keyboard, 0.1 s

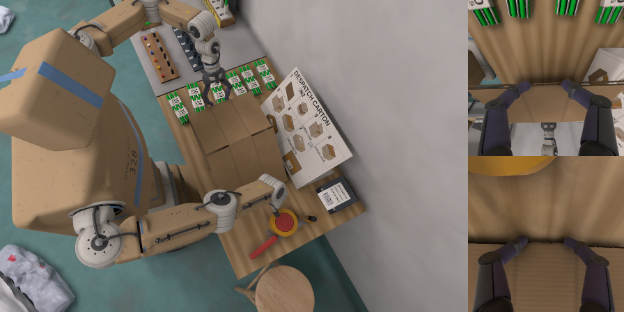R 156 1116 238, -9 98 20, -90 0 -43, 60, tips 0 -39 146, 0 38 146. L -24 949 603, 16 93 -33, 90 0 44, 51, tips 0 34 145, 0 -33 146. Base. Camera 1133, 4 94 35, 100 -4 0

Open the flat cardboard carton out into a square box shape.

R> a1 w1 L> d5 r12 s11 k2 l1 x1
